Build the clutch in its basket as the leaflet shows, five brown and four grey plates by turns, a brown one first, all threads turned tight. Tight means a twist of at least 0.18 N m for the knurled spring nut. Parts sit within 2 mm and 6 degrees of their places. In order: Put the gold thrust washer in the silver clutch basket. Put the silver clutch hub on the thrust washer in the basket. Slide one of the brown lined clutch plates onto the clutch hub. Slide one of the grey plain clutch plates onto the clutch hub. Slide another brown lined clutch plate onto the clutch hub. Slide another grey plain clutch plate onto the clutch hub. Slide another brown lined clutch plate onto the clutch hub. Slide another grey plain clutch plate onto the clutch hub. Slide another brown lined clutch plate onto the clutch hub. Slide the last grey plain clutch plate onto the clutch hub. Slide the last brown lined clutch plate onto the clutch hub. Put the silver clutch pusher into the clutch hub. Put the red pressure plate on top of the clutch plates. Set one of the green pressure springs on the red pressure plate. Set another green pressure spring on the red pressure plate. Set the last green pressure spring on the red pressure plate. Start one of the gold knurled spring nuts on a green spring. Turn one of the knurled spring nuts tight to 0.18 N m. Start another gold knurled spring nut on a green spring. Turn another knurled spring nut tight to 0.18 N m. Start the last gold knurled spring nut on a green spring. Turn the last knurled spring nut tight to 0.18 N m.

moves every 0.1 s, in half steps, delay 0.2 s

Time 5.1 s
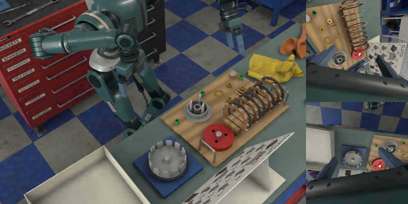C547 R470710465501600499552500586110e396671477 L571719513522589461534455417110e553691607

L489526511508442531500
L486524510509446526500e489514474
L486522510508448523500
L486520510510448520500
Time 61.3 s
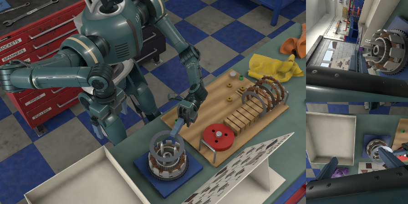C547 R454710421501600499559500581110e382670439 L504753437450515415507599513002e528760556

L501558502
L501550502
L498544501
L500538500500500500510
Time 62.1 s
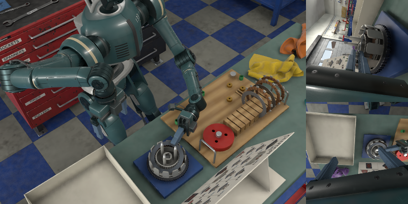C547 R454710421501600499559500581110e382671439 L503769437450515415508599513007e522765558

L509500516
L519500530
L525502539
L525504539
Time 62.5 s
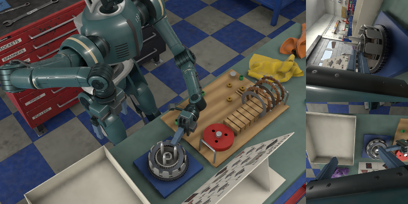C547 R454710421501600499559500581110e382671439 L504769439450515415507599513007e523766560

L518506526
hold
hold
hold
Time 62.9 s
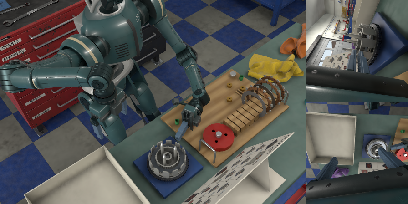C547 R454710421501600499559500581110e382671439 L508769445450515415507599513007e525767566

L520484511504498491513
L540470526509498481500
L561472541513496474500
L570482549516496469500e567448542
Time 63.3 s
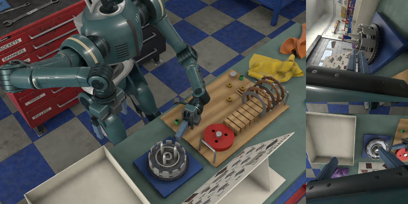C547 R454710421501600499559500581110e382671439 L511767447451519415512598515013e530764568

L574486552518496468500e564444543
L574486552520496466500
L574486552518496466500
L576486552518496466500
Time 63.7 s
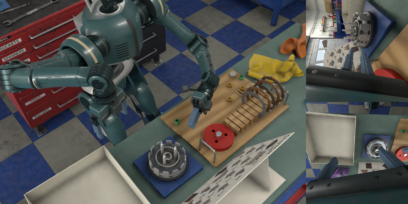C547 R454710421501600499559500581110e382670439 L526763457461539417533590527020e543753577

L576486552520496466500
L574486552520496466500
L574486552518496466500
L574486552518496468500
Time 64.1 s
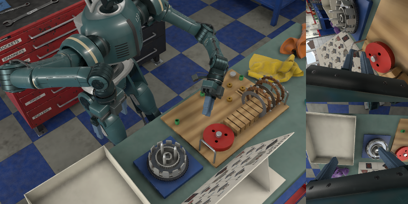C547 R454710421501600499559500581110e382670439 L542759469476559423553574540020e551743584

L574486552518496468500
L574486552520496466500
L574488550520494466500
L576486552518494466500
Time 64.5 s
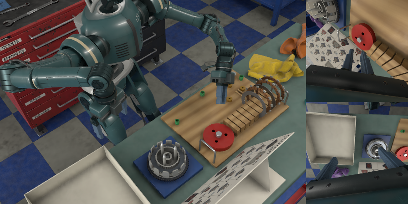C547 R454710421501600499559500581110e382670439 L558756480494572431567554551020e555734590

L574486552518496466500e511462526
L574488552520496466500
L574486552520496466500
L572490551518496468500
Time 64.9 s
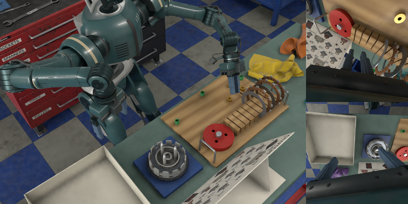C547 R454710421501600499559500581110e382670439 L574753491516580442576527559020e557727595

L559504542515496473500
L544518532511496478500
L525516516505498488500
hold
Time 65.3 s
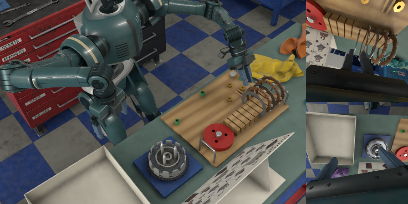C547 R454710421501600499559500581110e382670439 L588753501535581453577503563020e558724599

hold
hold
hold
hold
hold
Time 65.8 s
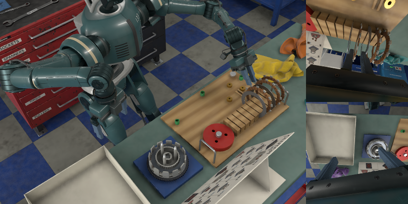C547 R454710421501600499559500581110e382670439 L590754503538580454577500564020e557725600

hold
L506514490
L512528482
L516536481
L514530484
L508516490
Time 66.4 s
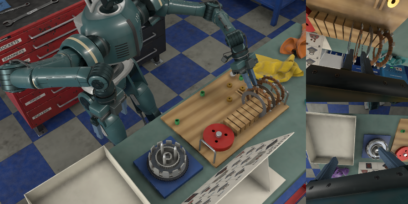C547 R454710421501600499559500581110e382670439 L592759500538580454577500563020e557727597

L503506495
hold
L500500500500500500480
hold
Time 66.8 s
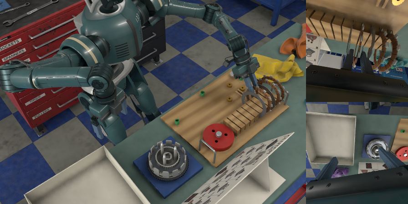C547 R454710421501600499559500581110e382670439 L593761498538580454577500564020e557728596

hold
hold
hold
hold
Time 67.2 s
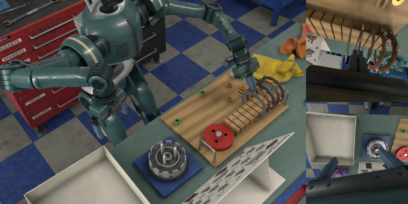C547 R454710421501600499559500581110e382670439 L593761498538580454577500564003e557728596

L488470516
L474440532
L464418543e505462540
L461412548
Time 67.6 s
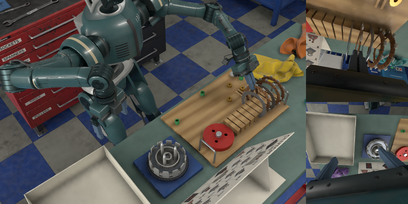C547 R454710421501600499559500581110e382670439 L591755502538580454577500564003e557725599

L459408548
L455410541499500502500
L445424511494502514500
L433444477488504524500
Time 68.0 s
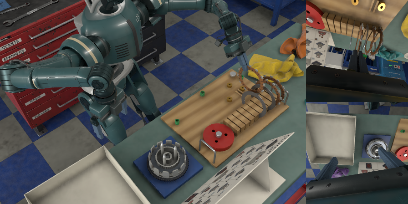C547 R454710421501600499559500581110e382671439 L580734512537580453577502564003e558717607

L429464447486504531500
L433476436482504534500
L433482429480504534500e504506453
L433486431480504532500
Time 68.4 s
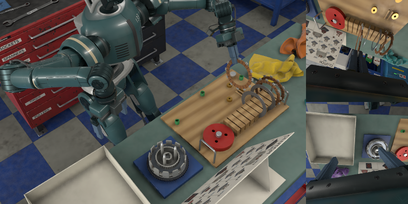C547 R454710421501600499559500581110e382671439 L568727502520581444576523560003e559716599

L433488431482506532500
L433494429482506534500
L433500429480504534500
L431508430480504534500
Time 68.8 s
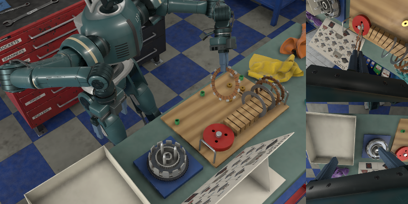C547 R454710421501600499559500581110e382670439 L552725485496573432568552552003e559719589

L431512430480504534500
L431518430482504534500
L431526430482504532500
L431532430480504532500e472556460
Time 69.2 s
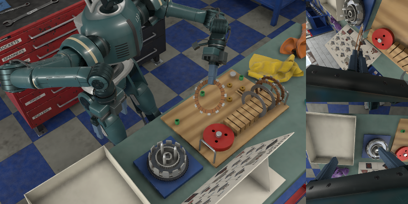C547 R454710421501600499559500581110e382670439 L539727472479562424555572543003e556729579

L431538430480504534500e469556461
L431542430482504534500e459562457
L429546428482504532500e450566455
L429548428482504532500
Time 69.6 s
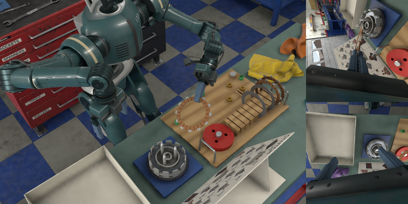C547 R454710421501600499559500581110e382670439 L524735456463543418536588530003e549741570

L429548430482504532500
L432548434481504530500
L446550446486504525500
L463550462492502517500
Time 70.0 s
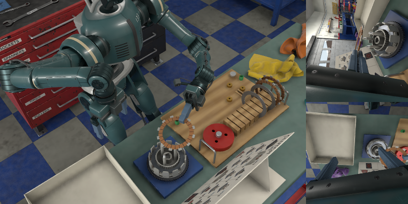C547 R454710421501600499559500581110e382670439 L507747440452520415513598515003e535755559

L483532482496500507500
hold
hold
hold
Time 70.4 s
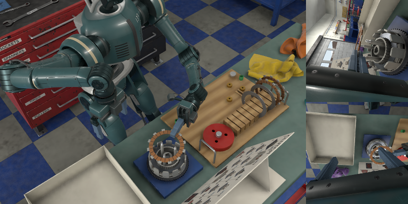C547 R454710421501600499559500581110e382670439 L503753436450515414508599513003e527760556

hold
L500500500
L500514500
L500538500
L500554500
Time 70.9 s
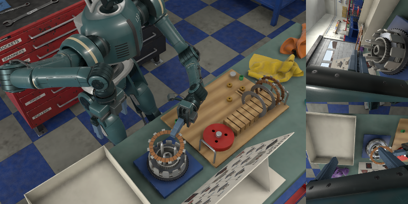C547 R454710421501600499559500581110e382670439 L503754436450515415508599513003e527760556

L501552502
L501548502
L500544500
L499532498500500500510
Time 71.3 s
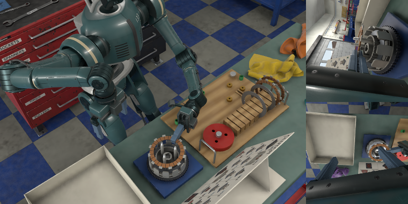C547 R454710421501600499559500581110e382670439 L503766437450515415508599513003e523764557

L498516501500500500506
hold
hold
L506500509
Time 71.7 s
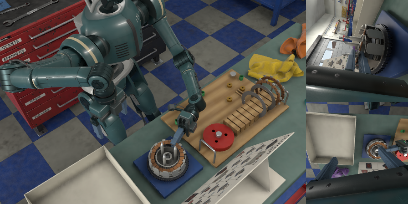C547 R454710421501600499559500581110e382670439 L503769437450515415508599513007e521766557

L517500522e517502522
L524500535e522506533
L526502541e519508538
L522504533e513506532
